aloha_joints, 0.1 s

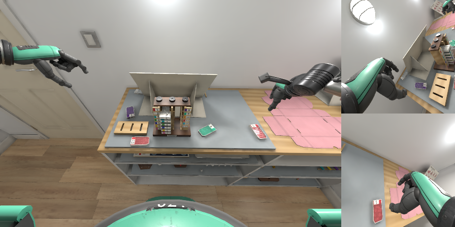R joints 99 87 -101 117 44 -70 67, 478 -446 210, 8 -17 -98, 86 -49 16, 40, tips 15 9 124, 15 85 125, 6 44 74, -10 40 66, -22 39 59. L joints 102 93 -88 108 120 -50 -33, 469 338 335, 26 -22 -94, -71 61 -34, 38, tips 15 -10 124, 16 -83 126, 6 -43 74, -10 -40 66, -21 -39 59. Torso joints 339. Base. Head 0 45. Camera 99 0 545, 68 0 -74, 0 -100 0
[1.781, 1.622, -1.533, 1.889, 2.103, -0.876, -0.568, 0.40, 0.015, -0.010, 0.124, 0.016, -0.083, 0.126, 0.006, -0.043, 0.074, -0.010, -0.040, 0.066, -0.021, -0.039, 0.059, 1.721, 1.523, -1.758, 2.040, 0.761, -1.218, 1.178, 0.42, 0.015, 0.009, 0.124, 0.015, 0.085, 0.125, 0.006, 0.044, 0.074, -0.010, 0.040, 0.066, -0.022, 0.039, 0.059, 0.339, 0.000, 0.000, 0.000, 0.001, 0.785]

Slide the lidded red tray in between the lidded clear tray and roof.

[1.782, 1.622, -1.533, 1.889, 2.103, -0.876, -0.568, 0.40, 0.015, -0.011, 0.124, 0.016, -0.083, 0.126, 0.006, -0.044, 0.074, -0.010, -0.040, 0.065, -0.021, -0.039, 0.059, 1.696, 1.409, -1.804, 1.953, 0.744, -1.363, 1.382, 0.42, 0.015, 0.009, 0.124, 0.015, 0.085, 0.125, 0.007, 0.044, 0.074, -0.010, 0.041, 0.065, -0.021, 0.039, 0.059, 0.339, 0.000, 0.000, 0.000, 0.000, 0.785]
